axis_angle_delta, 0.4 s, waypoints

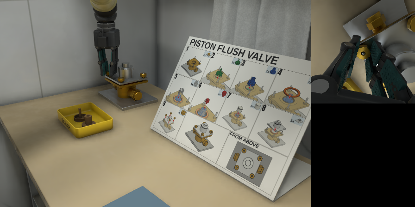R 809 278 109, 0 0 -100, 68 -73 0, 21. Camera 333 -757 437, 51 77 -38, 83 -55 0

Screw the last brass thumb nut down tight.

position: 0.1 0.1 0.0; rotation: 0.00 0.00 -1.00 49.0; gripper: 1.2
